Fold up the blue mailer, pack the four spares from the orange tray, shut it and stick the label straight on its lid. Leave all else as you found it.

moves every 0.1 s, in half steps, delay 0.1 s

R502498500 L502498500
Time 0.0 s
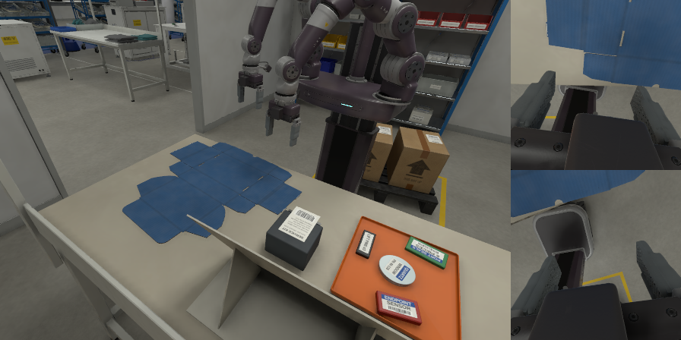C533 R493594521500600500427500568094e524476533 L522601454501600500427500568094e566491466

B500496501
B501487502
B503475504
B504463506
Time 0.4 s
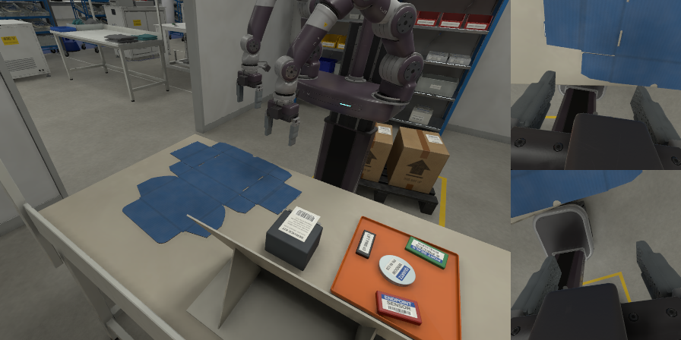C533 R490594523500600500427500568094e520476536 L520601456500600501427500568094e562491469

B505452507
B506445508
R499500504 B507441509
B507439510
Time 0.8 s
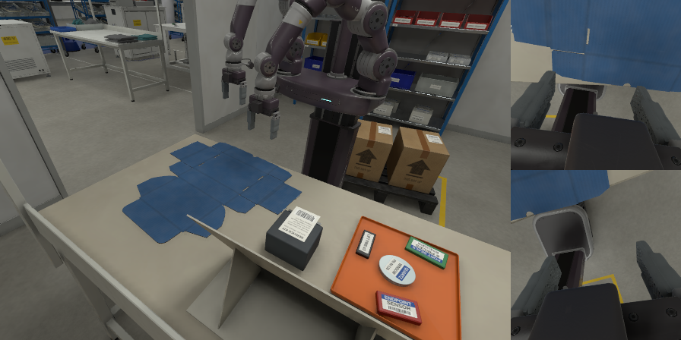C533 R473595533500600500425500566094e506476544 L504601467501600500425500566094e550491478

B507440510
B506444509
B505451507
B504461506
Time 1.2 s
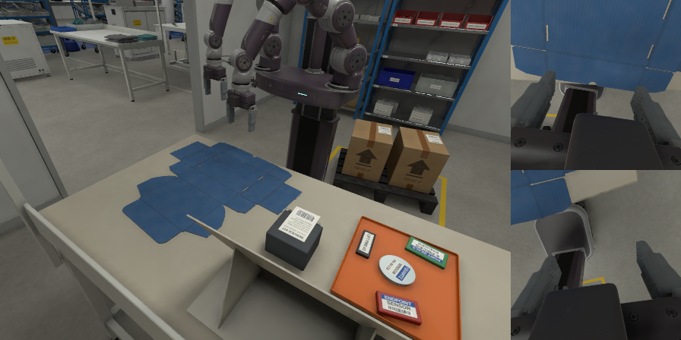C533 R450595546501600500423501564094e481476560 L483601481501600500423501564094e527491495

B503472504
B501485502
hold
hold
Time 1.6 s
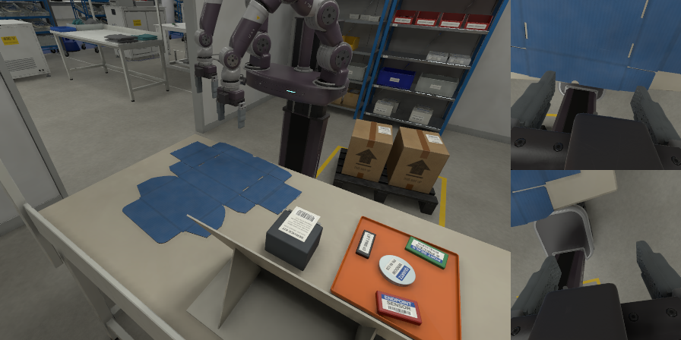C533 R444595549501600500423501563094e475476563 L477601484501600500423501563094e521491499

hold
hold
hold
hold
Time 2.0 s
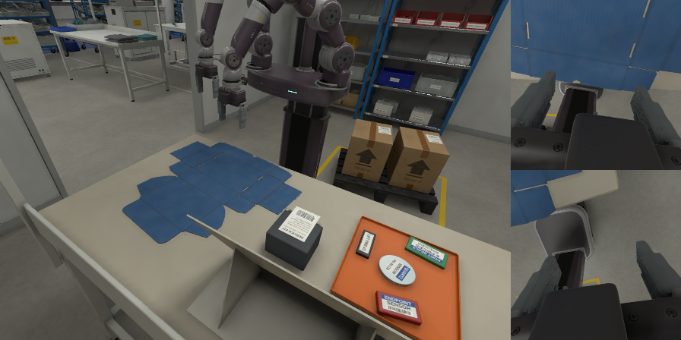C533 R445594549500600500423500563094e474476563 L478601484501600500423500564094e521491499

L504498501
hold
hold
hold
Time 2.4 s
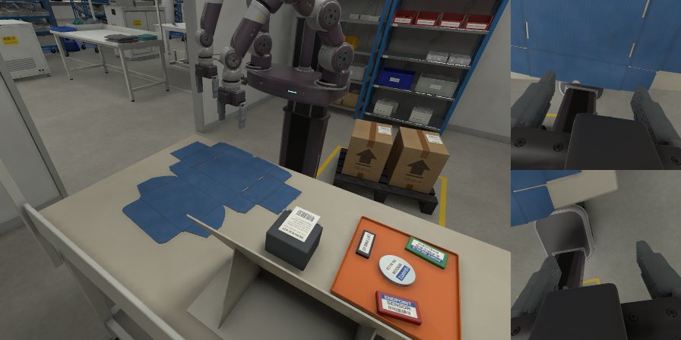C533 R445594549500600500423500563094e474476563 L478601484501600500423500564094e521491499

R526504469500498500460 L541500483500504500460
R551508438500496500460 L580502464498508500460
R563508426500494500460 L597502455498506500460
R563508426498494500460 L599502453500506500460
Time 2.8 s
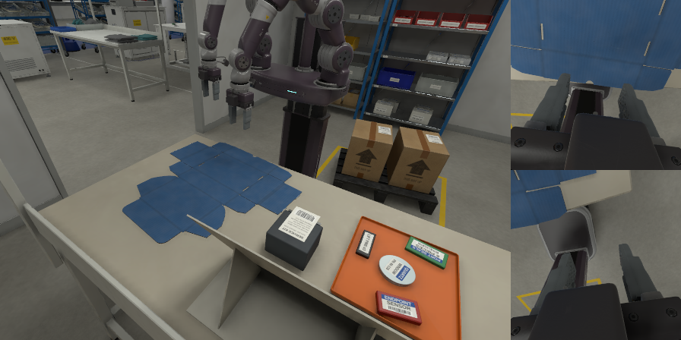C533 R452596538500600501421500561045e477477557 L491602478500600500425501566052e527487495

R560510428498496500460 L597502455498504500460
R560510428498496500484 L595502456498502498478
R560510428 L595504458498500498500
R561510426 L597504457498498498500
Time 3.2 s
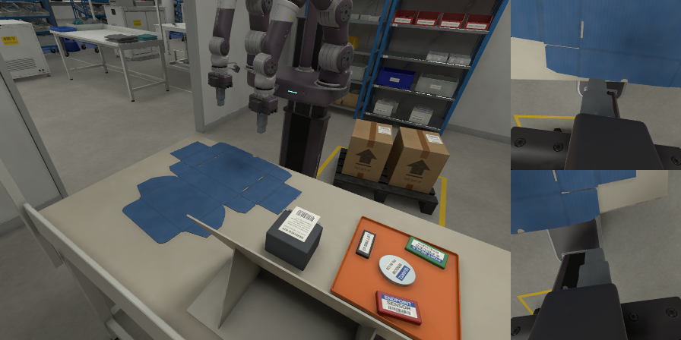C533 R465599522499600501420499559000e483479547 L511603468500600500426500568000e537484488

R561510426 L597502457498496498500
R561510426498504498500 L597502457498494498500
R560510428496506499500 L597502457497492495500
R556510433496508499500 L590502460497492495500
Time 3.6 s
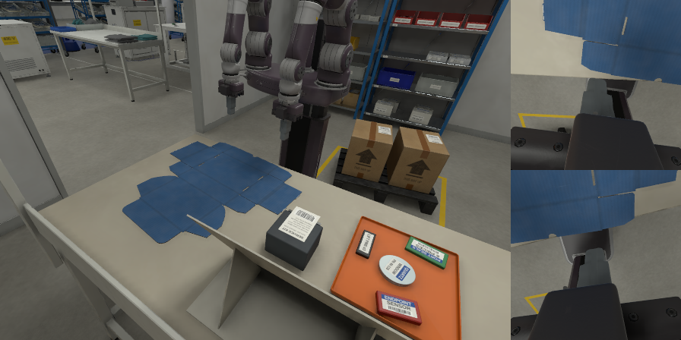C533 R475601508499600501421499561000e487482539 L529603459500600499424501565000e545483483

R536504459 L556500475
R512500486 L521498493
R500500500498500498500
hold
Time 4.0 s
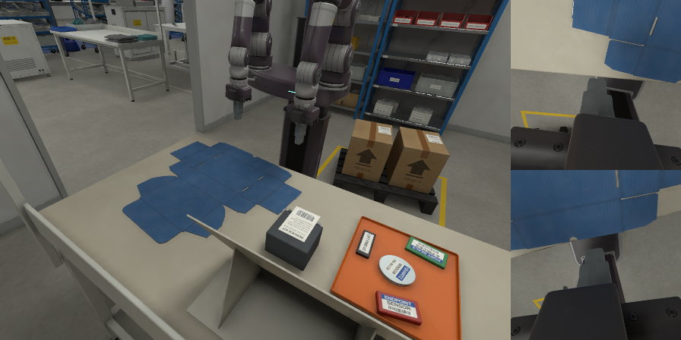C533 R482602500499600500422499563000e491485534 L539604455502600498422502563000e552482479

hold
hold
R502496502
hold
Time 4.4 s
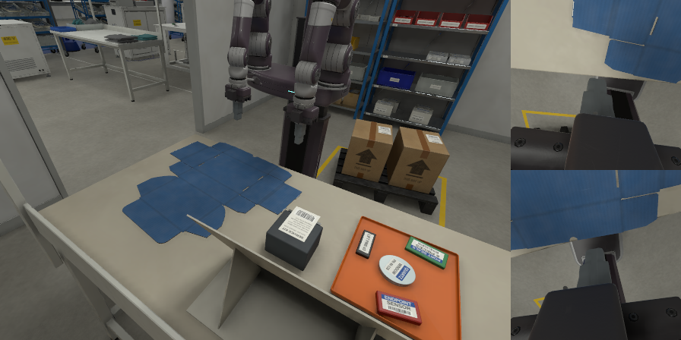C533 R481602500500600500422500563000e491485533 L538604455502600498423503563000e552482480

hold
hold
R502502502 L500500502
R502510502e500512500 L502510502e500512498
R500524502e500526502 L502526502e500526498
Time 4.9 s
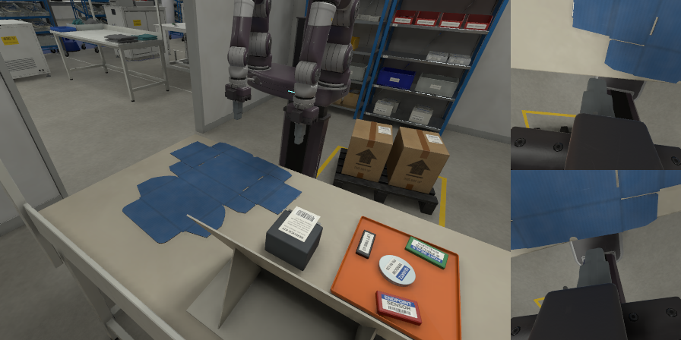C533 R481602500500600500422500563000e491485534 L538604455502600498422503563000e552482480

R500538502e500538500 L500538502e498538498
R500548502e499546494 L500546502e497546494
R502548502e499546494 L500546500e497546494
R502542502e500542498 L500542500e500542498
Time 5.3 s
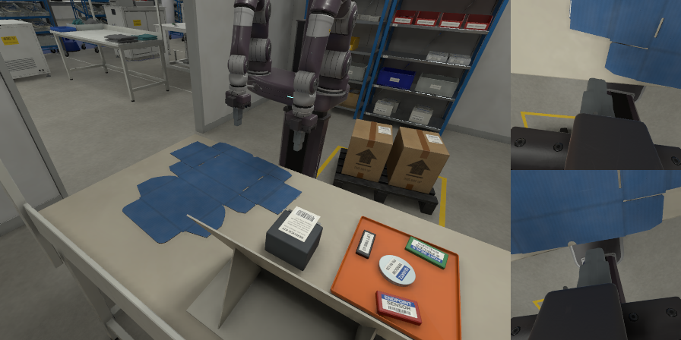C533 R481610500500600500422500563000e491493533 L538612455502600498423503563000e551490478

R502536502e500540502 L502538502e502540500
R500536502e500540502 L501538504e502540500
R500538502e500540500 L499538504e500540500
R500540502e500540498 L500538502e500540500
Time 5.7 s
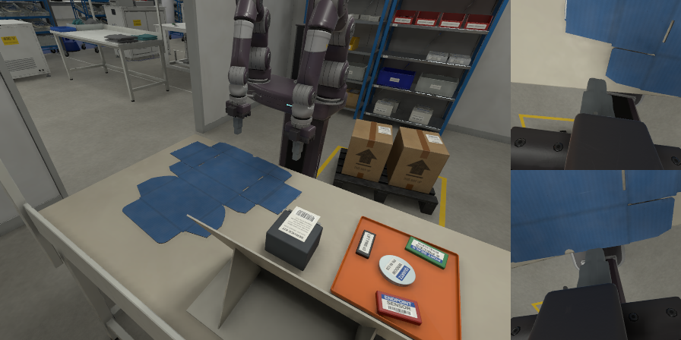C533 R482619500500600500422500563000e491502533 L539621455502600498423503563000e551499478

R500538502e500540500 L500536502e502540500
R500538502e500540500 L500536502e502540500
R502538502e500540500 L502538502e500540500
R502536502e500538500 L502538502e500540498
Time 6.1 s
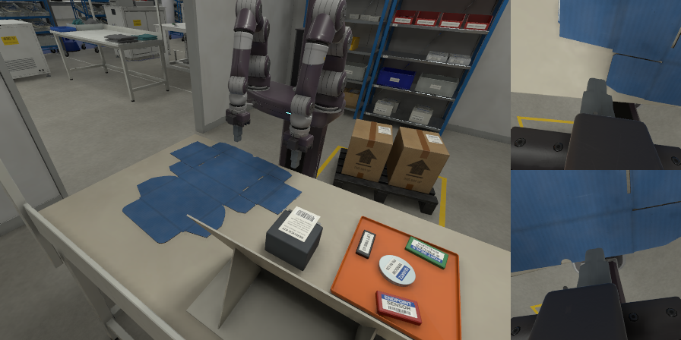C533 R481629500500600500422500563000e491513533 L538631455502600498423503563000e551510478

R500534502e500538502 L500536502e500538500
R500528502e501534506 L500526502e503532506
R500514502e501520508 L500512502e505520509
hold
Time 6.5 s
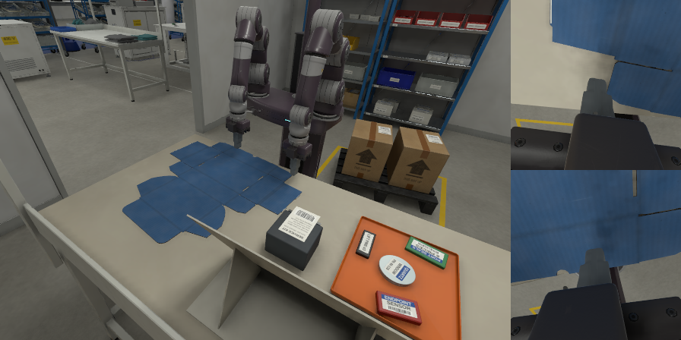C533 R481636500500600500422500563000e491518533 L538638455502600498423503563000e551516479

hold
hold
hold
R502504502 L502504502
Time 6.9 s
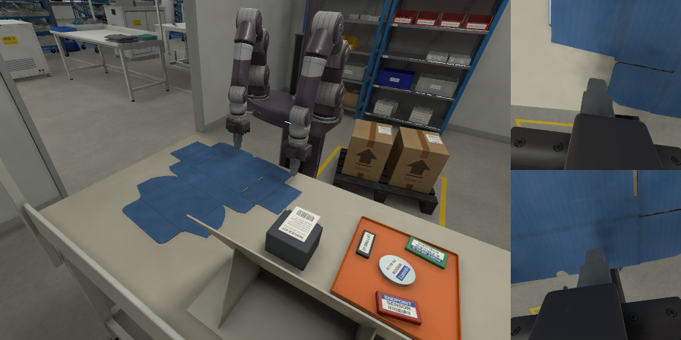C533 R481636500500600500422500563000e491519534 L538638455502600498423503563000e552517479

R500526502 L499524504
R496548499 L497544504
R496546499 L496542501
R498530500 L498526500
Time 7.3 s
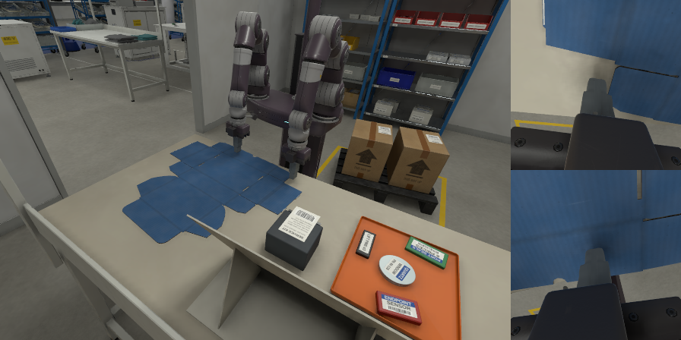C533 R481642500500600500422500563000e490523530 L538643455502600498423503563000e550520476

L502510502
R502510502 L501506504500498500500
hold
L501506504502500500500
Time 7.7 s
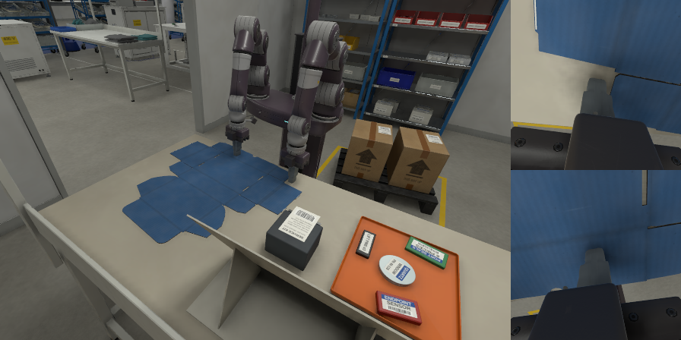C533 R481645500500600500422500563000e489525528 L538646455502600498422503563000e548523474

hold
hold
L495504509
L488504514
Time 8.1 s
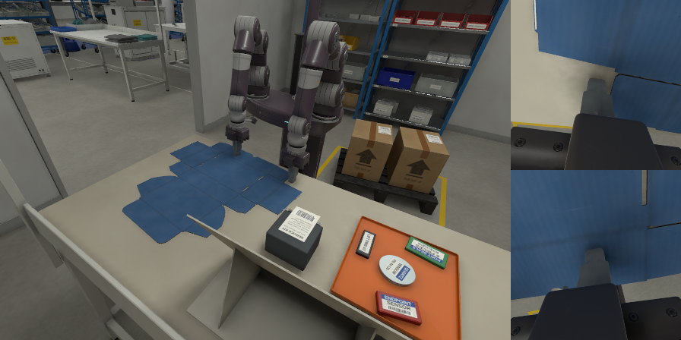C533 R481645500500600500422500563000e489525528 L538646455502600499422502563000e548523474

L486504516
L488504513
L491496509502500502500
L493490507505500507500
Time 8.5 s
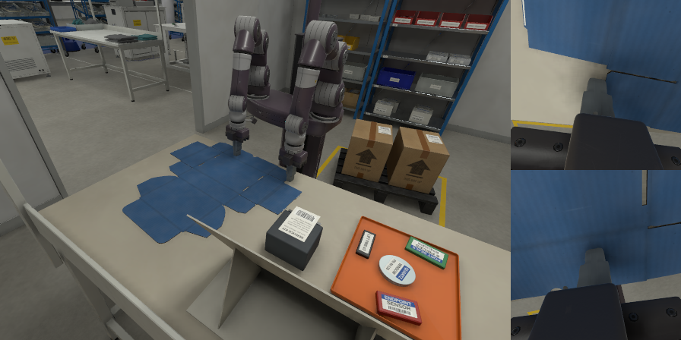C533 R481645500499600500422499563000e489525528 L536646457502600499423503563000e547522476

L493480507509500509500
R502510502 L491474509510500514500
L488470511514500518500
L486468512517500523500
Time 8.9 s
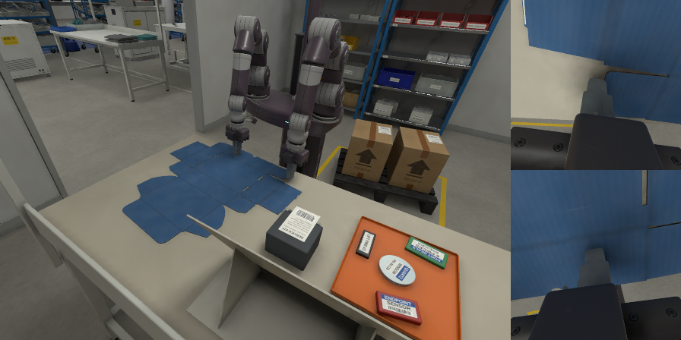C533 R481645500499600500422499563000e489525529 L535643457497600503423495563000e550520476

L484466514519500523500
L479466517519500523500
L475468521517500523500
L473474522517500521500
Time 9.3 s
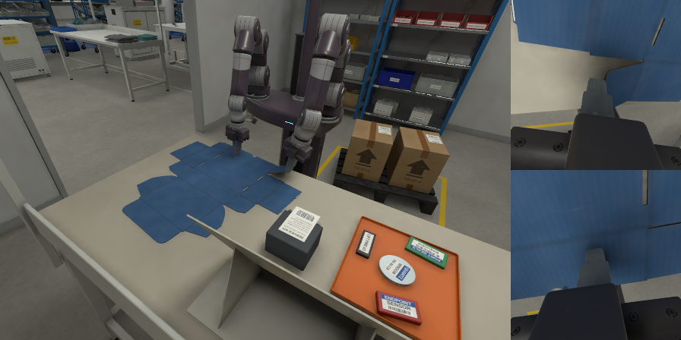C533 R481645500499600500422499563000e489525528 L533636459481597516425475561000e557518478

L468482528514500516500
L463490531511500512500
L457500536
L455502534500500500500
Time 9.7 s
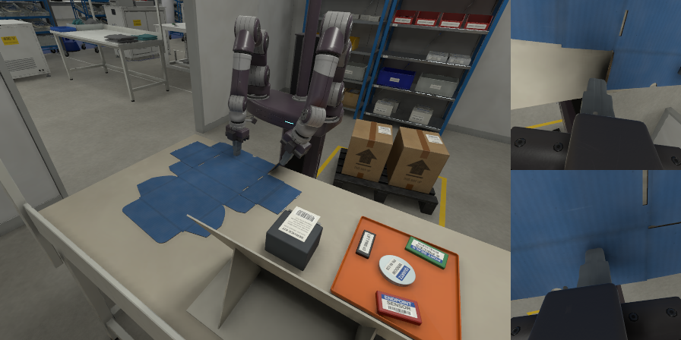C533 R481645500499600500422499563000e489525528 L527631464470592525428461558000e558517479

L457502534495500495500
L455504536491500491500
L457514536488500486500
R497506506 L459522533486500482500
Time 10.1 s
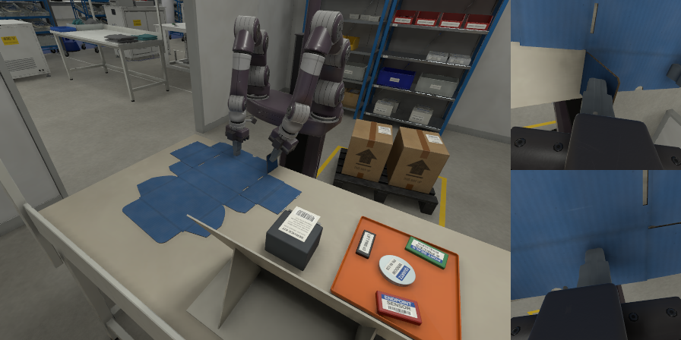C533 R481645500500600500422500563000e489525529 L516633473475595520426468560000e549516486

R479490519 L468532526487500480500
R456472538 L473536521485500480500
R436472552500498502500 L482534516484500482500
R427486563 L488528513484500484500
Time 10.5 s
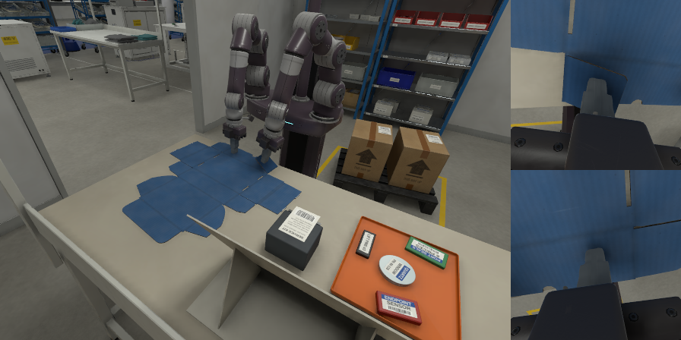C533 R476642504500600500422500563000e487522532 L511639477489599511423485562000e538518488

R422496566502500502500 L495522507489500488500
R420498566 L497518504493500493500
R419498564503502505500 L500512502
R425500560
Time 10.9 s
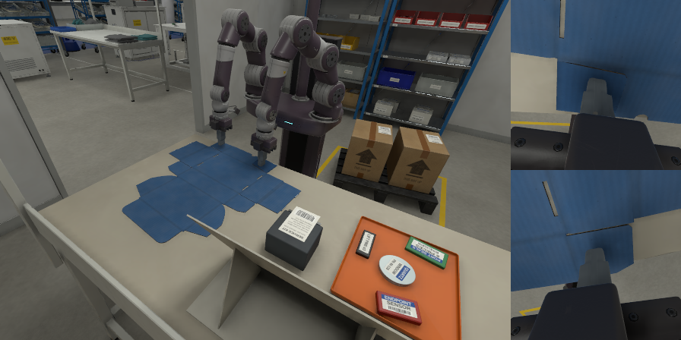C533 R460641517500600500422500562000e477520540 L509644479498600502423498563000e530521490

R452510538
R482522514
R498524502
R502520500
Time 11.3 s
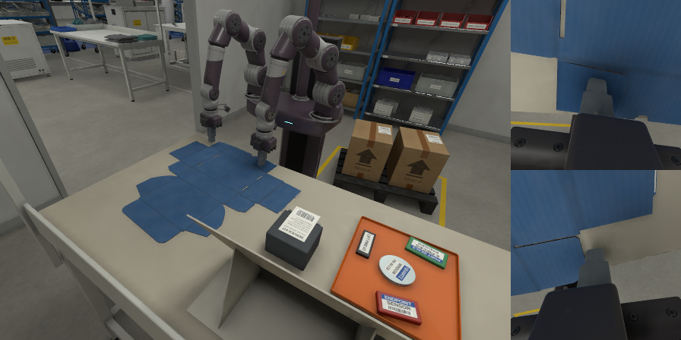C533 R449643526499600501422498563000e470522544 L509644479499600501423498563000e530521490

R502512502
hold
hold
R503506496
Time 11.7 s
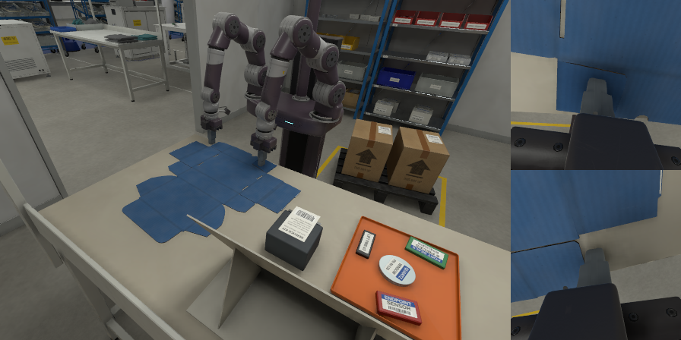C533 R449645526498600501422497563000e469524542 L509644479498600501423498563000e530521490

R507506491500498500500
R510504489
R510504489
R509498491498500498500
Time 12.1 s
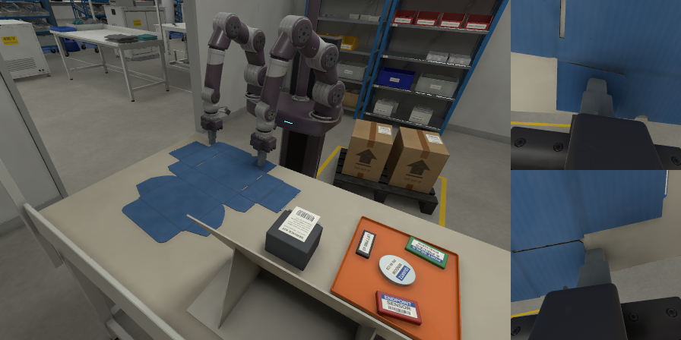C533 R450645525498600502422497562000e469524542 L508644479499600501423498563000e530521490

R507490493495502495500
R507480495493502489500
R509474493490500484500
R511472493486500482500
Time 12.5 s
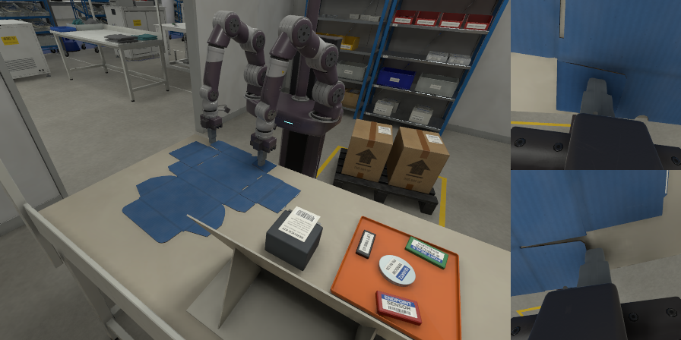C533 R451643524503600499422503562000e469522543 L509644479499600501423498563000e530521490

R513470492485500480500
R518468488483500477500
R522466485483500477500
R526470483483502477500
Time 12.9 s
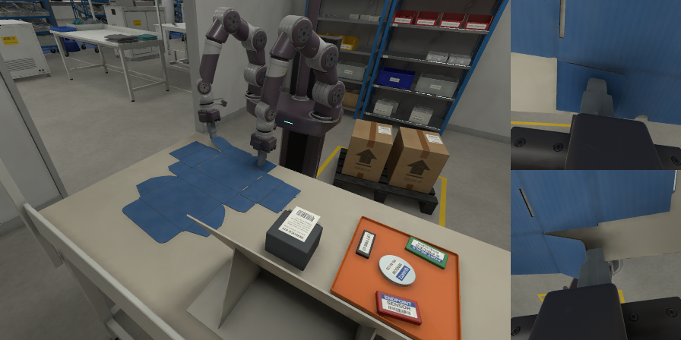C533 R453636522517598486424522561000e469520550 L509644479499600501423498563000e530521490

R529476480485502478500
R536482475488500482500
R542490471492500487500
R547502468
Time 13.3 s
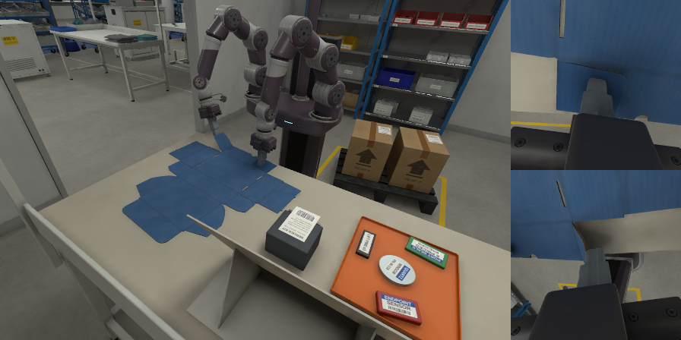C533 R458630518529593476428538558000e470518553 L509644479499600501423498563000e530521490

R543500468500500500500
R543500468505500507500
R545504466509500511500
R543514466510500516500
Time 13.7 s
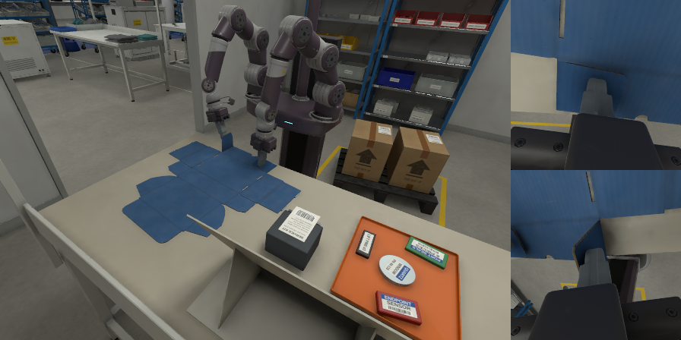C533 R468631511527594479427535559000e474518549 L509644479498600501423498563000e530521490

R539524469512500518500 L502502498
R532532474513500520500 L516470490502498502500
R527534479513498520500 L534436476503496505500
R522532487514498518500 L556434461503498506500
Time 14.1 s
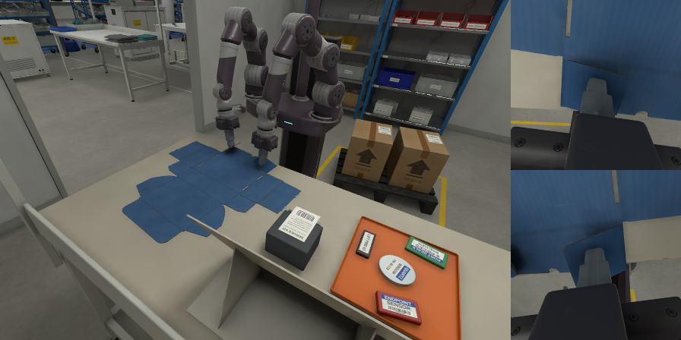C533 R476638504512599491423515562000e483519536 L511637476497600503422496562000e536516491

R515528492512500518500 L566454446503500505500
R509524495508500513500 L548480428502498500500
R502512498505500509500 L522502414498496498500
R486472510500500502500 L493512406497496495500
